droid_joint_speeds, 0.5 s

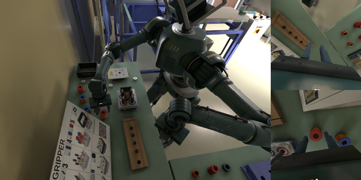R joints 76 -1 -82 61 -106 90 -21, 512 48 48, -1 0 -100, 99 -14 -1, 56. L joints 124 89 -113 126 97 -98 61, 322 371 181, 0 0 -100, -39 92 0, 29. Torso joints 360. Base. Camera 554 527 728, -31 -61 -73, -91 41 4

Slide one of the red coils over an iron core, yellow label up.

[-0.04, -0.01, -0.03, -0.03, -0.02, -0.05, -0.02, 0.49, 0.00, 0.00, 0.00, 0.00, 0.00, 0.00, 0.00, 0.73, 0.000, 0.000, 0.000, 0.000]
